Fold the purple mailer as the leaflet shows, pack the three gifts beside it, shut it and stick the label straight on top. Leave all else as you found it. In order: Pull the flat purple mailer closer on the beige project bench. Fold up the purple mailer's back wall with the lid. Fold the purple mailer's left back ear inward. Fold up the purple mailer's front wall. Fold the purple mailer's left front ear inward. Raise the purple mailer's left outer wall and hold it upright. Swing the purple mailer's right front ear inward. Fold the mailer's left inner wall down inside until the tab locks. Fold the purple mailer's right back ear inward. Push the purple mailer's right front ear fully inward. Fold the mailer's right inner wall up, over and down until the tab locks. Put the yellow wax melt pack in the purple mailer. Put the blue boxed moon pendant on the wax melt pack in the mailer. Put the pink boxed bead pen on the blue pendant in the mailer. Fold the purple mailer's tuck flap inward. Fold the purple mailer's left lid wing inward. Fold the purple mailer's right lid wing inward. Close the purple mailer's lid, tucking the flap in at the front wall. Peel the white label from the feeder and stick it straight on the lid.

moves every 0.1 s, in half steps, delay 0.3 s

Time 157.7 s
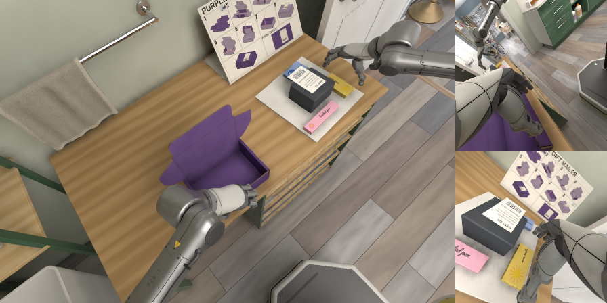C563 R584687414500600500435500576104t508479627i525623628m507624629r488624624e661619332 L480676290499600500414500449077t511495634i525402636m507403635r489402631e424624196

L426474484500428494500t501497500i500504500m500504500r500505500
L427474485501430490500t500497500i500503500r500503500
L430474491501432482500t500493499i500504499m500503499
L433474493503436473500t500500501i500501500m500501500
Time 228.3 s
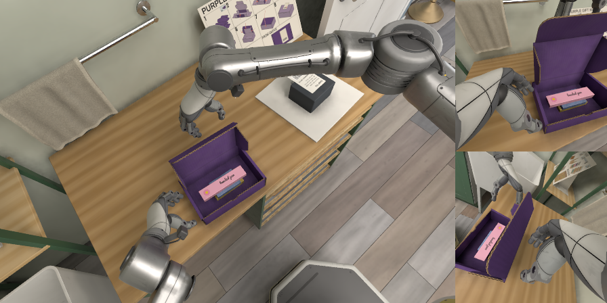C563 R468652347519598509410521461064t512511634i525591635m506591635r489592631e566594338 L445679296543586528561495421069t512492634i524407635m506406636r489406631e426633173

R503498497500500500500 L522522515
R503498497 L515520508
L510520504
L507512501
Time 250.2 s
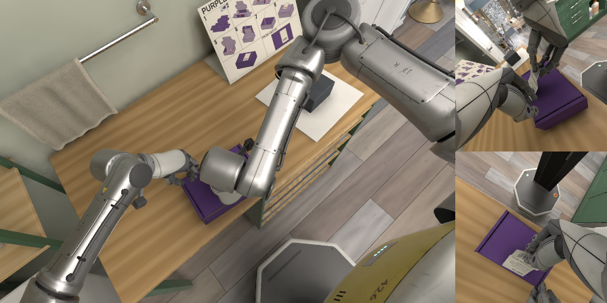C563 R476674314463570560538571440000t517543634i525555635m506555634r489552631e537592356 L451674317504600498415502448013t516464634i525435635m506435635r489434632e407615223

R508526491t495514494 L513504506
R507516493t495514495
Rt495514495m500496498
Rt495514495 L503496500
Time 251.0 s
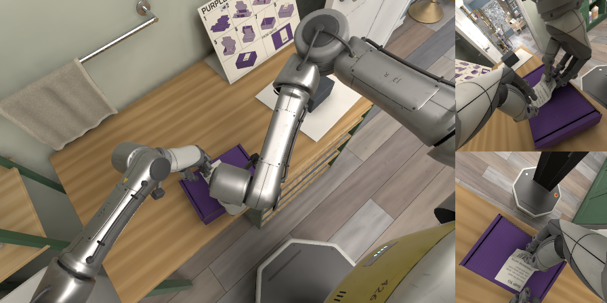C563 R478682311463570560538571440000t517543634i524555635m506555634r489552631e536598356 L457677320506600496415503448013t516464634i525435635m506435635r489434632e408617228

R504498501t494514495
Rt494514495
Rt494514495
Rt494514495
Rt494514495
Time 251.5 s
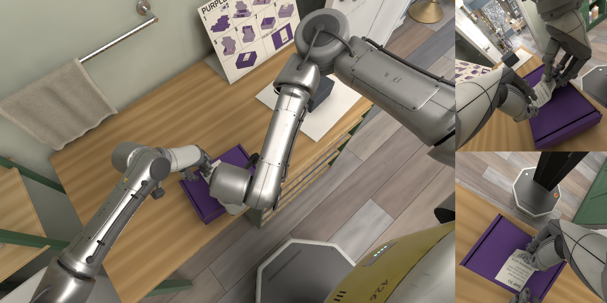C563 R478682311463570560538571440000t517543634i524555635m506555634r489552631e536598356 L457677320506600496415503448013t516464634i525435635m506435635r489434632e408617228

Rt494514495 L514504499
Rt494514495 L534514501
Rt494514495 L548522503
Rt494514495 L547526505
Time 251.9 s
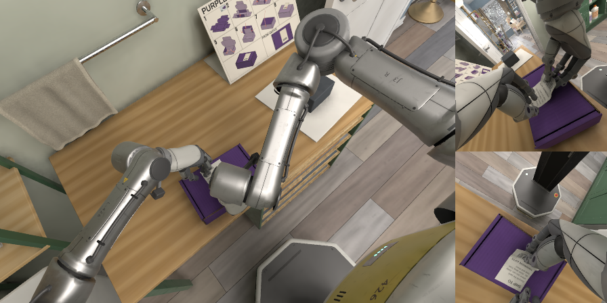C563 R478682311463571560538571440000t517543634i524555635m506555634r489552631e536598356 L458677320506600496415503448013t516464634i525435635m506435635r489434632e408617228

Rt494514495 L533524503
Rt494514495 L518522501
Rt494514495 L507518498
Rt494514495 L504518498
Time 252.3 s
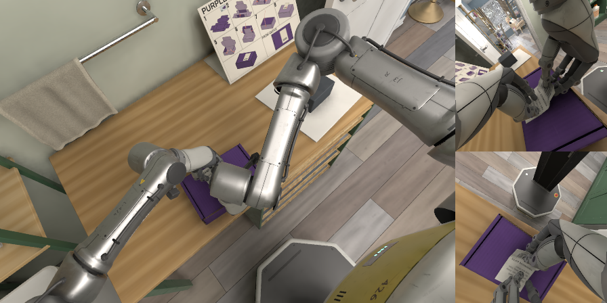C563 R478682311463571560538571440000t517543634i524555635m506555634r489552631e536598356 L466683321506600496415503448013t516464634i525435635m506435635r489434632e410621231

Rt494514494 L503516500
Rt494514495m500494497 L503514500
R503496500t494514495
R501492501t494514495
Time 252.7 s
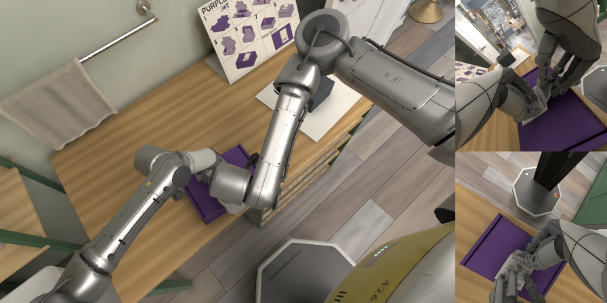C563 R478682311463570560538571440000t517543634i524555635m506556634r489552631e536598356 L467685321506600496415503448012t516463634i525435635m506435635r489434632e411623232

Rt497507498i500496499m499497499
Rt500500499i500499500m499500500
Rt500499500i500501500r500501500 Lt500502501
Rm500501499 Lm500500501
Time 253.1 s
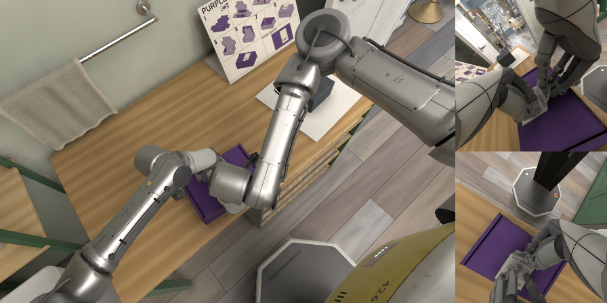C563 R477682311463571560538571440000t517543634i525555636m507556634r489552631e536598356 L467685321505600496415502448013t516463634i525435635m506435635r489434632e411623232

Rt500499500i499501499r500502500
Rm500501499r500502500
R503496500t499495500i499504499m500504500r500506500
Rt499493500i500511500m500508500r500511500
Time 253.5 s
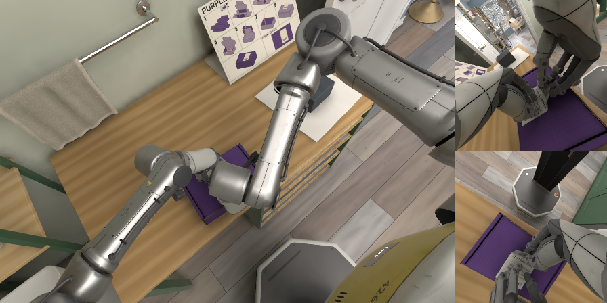C563 R478682312463570560538571440001t517542634i525558636m506559635r489553631e536598356 L467685321505600496415502448013t516464634i525435635m506435635r489434632e411623232

Ri500510499m500509500r500511500
Ri501507499m500507500r500509500
Ri501500500
Lm501499501
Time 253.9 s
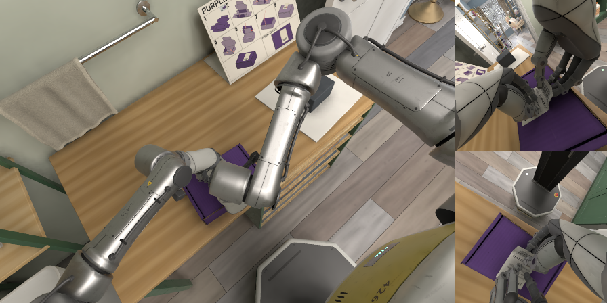C563 R478682312463570560538571440015t516535634i524567635m506567635r489563631e536597356 L467685321505600496415502448013t516464634i525435635m506435635r489434632e411623232

Ri500497501m500499500
Ri500498500m500498500
Ri500498500m500497500 Lm500498502
hold
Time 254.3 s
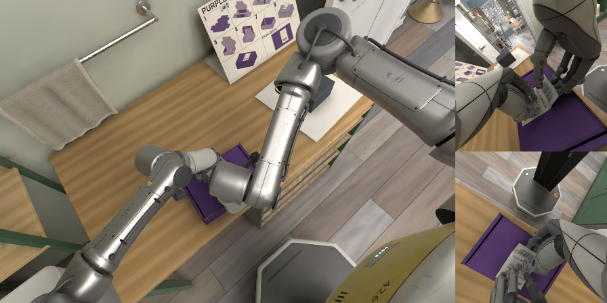C563 R478682311463570560538571440018t516534634i525568636m506570635r489567631e536597356 L467685321505600496415503448012t516464634i525435635m507436635r489434632e411623232

hold
Lm500497502
hold
R501500501i499500500
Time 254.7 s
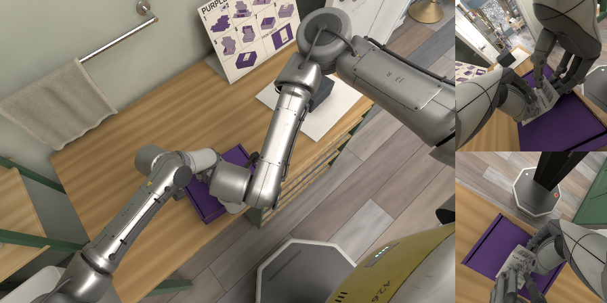C563 R478681311463570560538571440016t516534634i525566636m506567635r489567631e536597356 L467685321506600496415503448013t516464635i525435635m507436635r489434632e411623232

Lt500502500m500496502
hold
hold
Ri500501499 Lm499495502
hold
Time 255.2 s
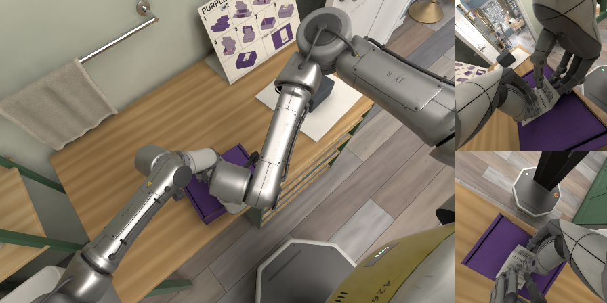C563 R478682312463570560538571440016t516534634i524566635m506567635r489567631e536597356 L467685321506600496415503448013t516464634i525435635m507436635r489434632e411623232

R504500496i501501500
R507498490
R509498487 Lt500501501m500495503
R511498488
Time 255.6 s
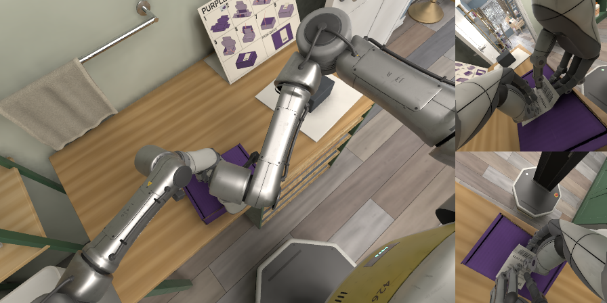C563 R478682312463570560538571440016t516534634i524567635m506567635r489567631e536597356 L467685321506600496415503448013t516464634i525435635m506436635r489434632e411623232

R511500488 Lm501495503
R509500490
R509500490
R511500488
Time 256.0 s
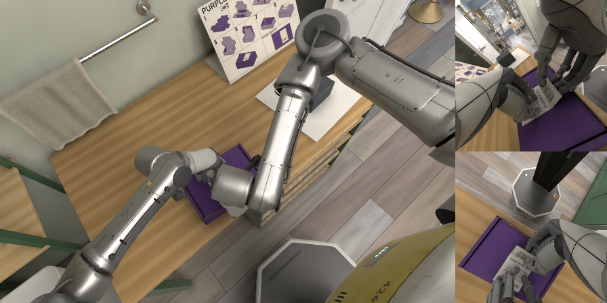C563 R479681309463570560537571440017t516534634i525567635m506567635r489567631e535598355 L467685321506600496415503448013t516464634i525435635m506435635r489434632e411623232

R511500488 Lm501494502
R509500490
R507498493 Lt500502500
Lm500495503
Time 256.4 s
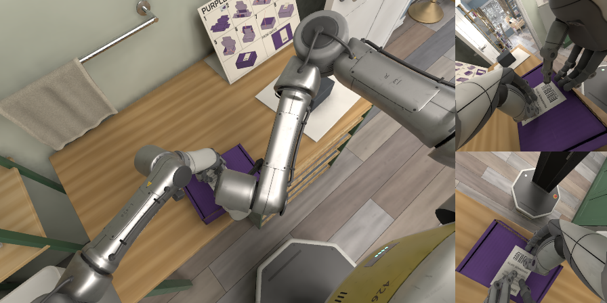C563 R481682306463570560538571440017t516534634i525567635m506567635r489567631e535598355 L467685321506600496415503448012t516464634i525435635m506435635r489434632e411623232

hold
R501500501 Lt499503501
R500498503
R495486512 L497510506
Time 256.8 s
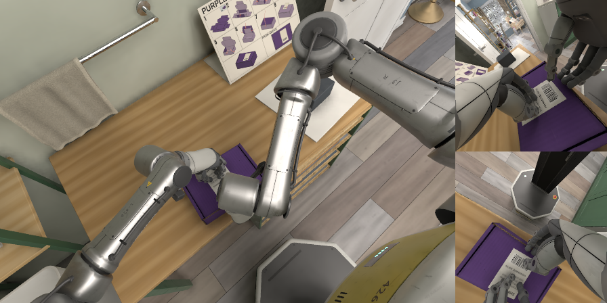C563 R482681305463570560538571440017t516534634i525567635m506567635r489567631e534598354 L467685321506600496415503448013t516464634i525435635m507435635r489434632e411623232

R488476525 L492510515m500494503
R481482542 L488508522
R474496558 L487508523
R471504565500502500500 L487508523m500494503
R472506561 L487506520
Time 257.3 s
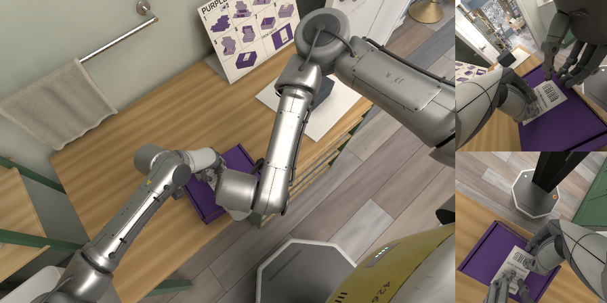C563 R480679308463570560538571440017t516534634i525567635m506567635r489567631e536595356 L466685322506600496415503448013t516464634i525435635m507435635r489434632e411623233

R482516538 L492506512
R498526511
R511522488 L500508500t500501500
R517510478t500499501
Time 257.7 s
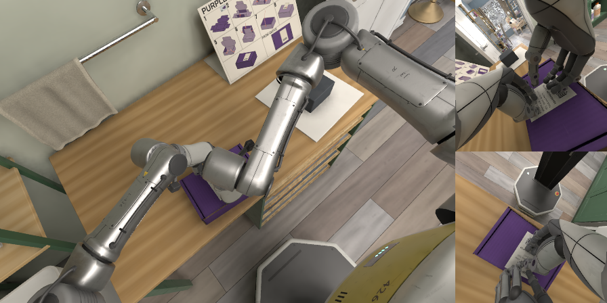C563 R474679321463571561537571440017t516534634i525567635m506567635r489567631e540596358 L464685327506600496415503448014t516465635i525435635m507434635r489434632e412623236

R516508477 Lm500496503
R512510484m500504502 L501508501
R507508493m500506503 L509506505
R506506497m500509504 L516506512t500499500m499495503
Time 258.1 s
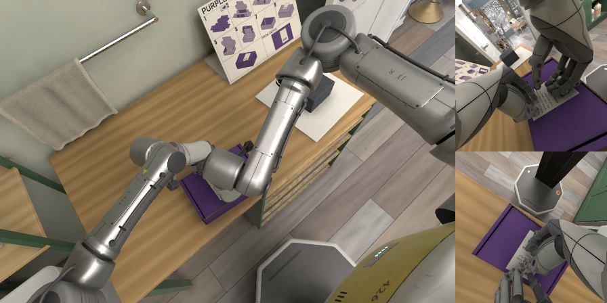C563 R475683318463571561537571440015t516534634i525567635m506563634r489567631e539598358 L463685327506600496415503448015t516465634i525435635m507434635r489434632e412623236

Rm501511505 L525506512
Ri500501501m501513505 L530506506
Rm501514505 L529506492t500498500e502500507
R504502498i500502501m501515504e496496499 L524504479t500498500m501493503
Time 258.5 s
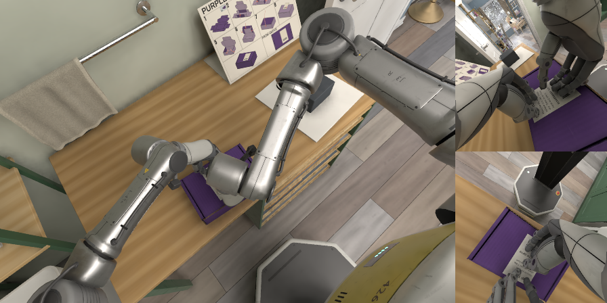C563 R476684317463570561537571440012t516534635i525566635m506559633r489567631e539599358 L465685329506600496415503448015t516466635i525435635m506436635r489434632e413624238

R510486495500500500500m501516504 L515492478t500498500m501492503
R521466489499502499500i500502500m501517504 L508482480t500499500m501493502
R545460489490506493500m500514503 L507480477
R571464499483510490500m499500500r500501500 L513486468m500504498
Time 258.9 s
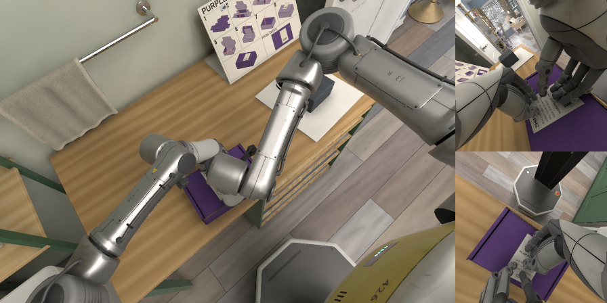C563 R476683317463571560537571440014t516534635i525566636m506561634r489567631e539597358 L470685327506600496415503448013t516464635i525435635m506435636r489434632e412623237

R585468523475514488500t499496500i500504500m499496498r500504500 L517496464m500506498
R589468548472516486500t499493500i500507500m500498498r500508500 L515504468m500505498
R580468578472520486500t498490499i500510500m500504498r500510500 L510518480
R570468601474522487500t498489499i500511500m500508499r500511500 L504524493
